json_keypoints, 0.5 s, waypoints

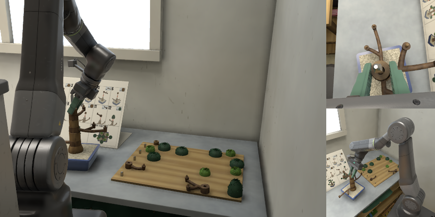R 535 79 217, 7 53 -85, 99 -13 0, 27. Base. Camera -518 -308 555, 95 5 -29, 6 -100 2
{"arm": {"points": [526.4, 16.3, 318.9, 511.5, 82.4, 217.2, 557.7, 76.3, 217.1]}, "base": [0.0, 0.0, 0.000]}

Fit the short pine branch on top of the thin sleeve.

{"arm": {"points": [524.4, 3.4, 329.2, 504.1, 70.2, 227.4, 561.2, 62.7, 227.4]}, "base": [-0.1, 0.0, 0.000]}
